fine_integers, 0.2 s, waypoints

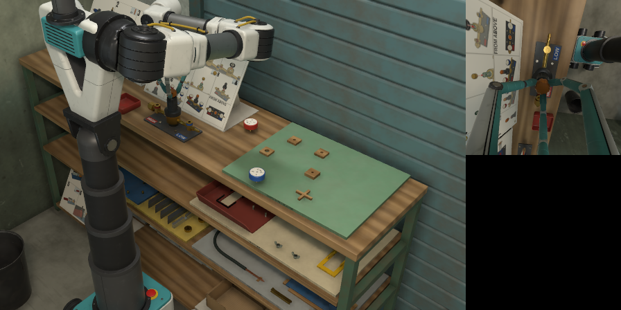R 424 137 988, 0 0 -100, -92 40 0, 28, tips 0 -22 199, 17 9 199, -18 10 198. Base. Camera -761 -1120 1971, 62 52 -59, 64 -77 1
42383,13660,98799,-17193,26246,53,2817,0,-2246,19890,1661,937,19947,-1750,950,19822,0,0,0

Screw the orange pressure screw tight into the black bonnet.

42421,13753,98813,-7726,30469,-50,1318,0,-580,19405,-288,-315,19152,-20,-222,19161,-2,2,-1
